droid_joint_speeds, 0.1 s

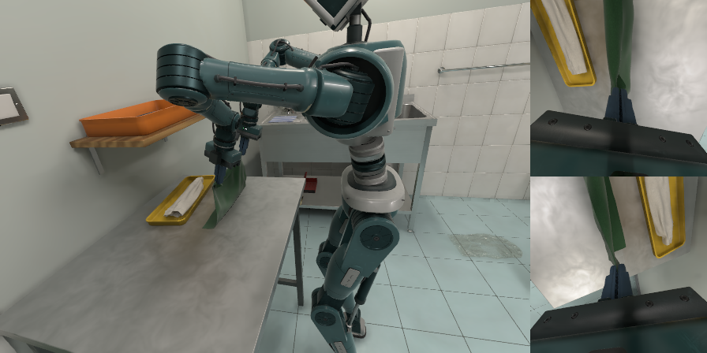R joints 115 28 -127 119 76 -57 4, 438 -109 1006, 33 1 -94, 94 -1 33, 2. L joints 108 31 -122 118 72 -62 -14, 441 112 988, 33 -1 -94, -91 27 -32, 2. Torso joints 472. Base. Camera 55 773 1330, 29 -86 -42, -96 -27 -10

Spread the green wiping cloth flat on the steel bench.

[-0.08, 0.01, -0.04, 0.13, -0.16, 0.00, 0.18, 0.98, -0.08, -0.01, -0.02, 0.09, -0.05, -0.04, 0.19, 0.99, 0.000, 0.000, 0.000, 0.00]
